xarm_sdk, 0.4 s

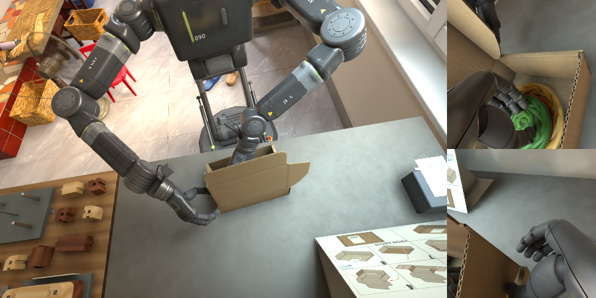R 579 -141 115, -16 70 -69, 98 3 -20, 45, tips 13 17 124, 21 77 125, 4 77 126, -13 78 122, -27 80 109. L 492 -45 50, 0 0 -100, -72 69 0, 26, tips 15 -26 124, 21 -67 125, 4 -67 125, -13 -68 122, -28 -70 109. Base. Camera 798 -28 802, -49 -5 -87, 21 96 -17
right.set_servo_cartesian([578.6, -140.6, 115.0, -163.6, -43.6, 80.0])
right.set_gripper_position(400)
right.move_thumb(12.8, 16.8, 123.9)
right.move_index(21.0, 76.9, 125.2)
right.move_middle(3.8, 77.0, 125.6)
right.move_ring(-12.6, 77.5, 121.8)
right.move_little(-27.3, 79.8, 109.4)
left.set_servo_cartesian([491.8, -44.5, 50.2, -180.0, 0.2, -133.9])
left.set_gripper_position(234)
left.move_thumb(14.5, -25.6, 124.2)
left.move_index(20.7, -67.0, 125.1)
left.move_middle(4.0, -67.1, 125.2)
left.move_ring(-12.6, -67.6, 121.6)
left.move_little(-27.9, -69.9, 109.4)
base.move(0.0, 0.0, 0.0)

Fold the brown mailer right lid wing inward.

right.set_servo_cartesian([578.4, -109.4, 116.3, -163.4, -43.6, 79.9])
right.set_gripper_position(382)
right.move_thumb(15.8, 16.9, 124.4)
right.move_index(21.0, 73.3, 125.2)
right.move_middle(3.8, 73.9, 125.6)
right.move_ring(-12.6, 74.5, 121.8)
right.move_little(-27.2, 75.1, 109.4)
left.set_servo_cartesian([490.3, -42.9, 40.2, -179.9, 0.2, -133.9])
left.set_gripper_position(223)
left.move_thumb(15.1, -26.7, 124.0)
left.move_index(20.9, -67.5, 125.2)
left.move_middle(4.0, -67.6, 125.3)
left.move_ring(-12.7, -67.5, 121.6)
left.move_little(-27.8, -69.7, 109.3)
base.move(0.0, 0.2, 0.0)
